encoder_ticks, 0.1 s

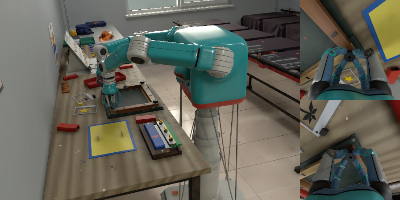R joints 64 60 -60 81 83 -88 -170, 528 -361 58, 0 0 -100, -92 -38 0, 21, tips 0 -15 123, 17 0 122, 0 19 123, -17 0 123. L joints 108 6 -112 59 -55 62 168, 487 -53 56, 1 0 -100, -28 96 0, 21, tips 0 17 123, 18 0 123, 0 -18 122, -15 0 123. Torso joints 421. Base. Camera 427 1283 672, -9 -91 -41, -99 13 -6
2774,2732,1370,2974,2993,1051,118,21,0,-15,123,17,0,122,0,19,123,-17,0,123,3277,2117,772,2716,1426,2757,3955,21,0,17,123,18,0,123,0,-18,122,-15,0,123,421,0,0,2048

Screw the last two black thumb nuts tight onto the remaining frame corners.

2770,2727,1367,2966,2990,1056,115,6,0,-2,116,1,0,114,2,0,113,1,0,114,3271,2113,769,2711,1426,2755,3957,6,0,6,118,0,1,114,0,-3,115,3,1,113,421,0,0,2048
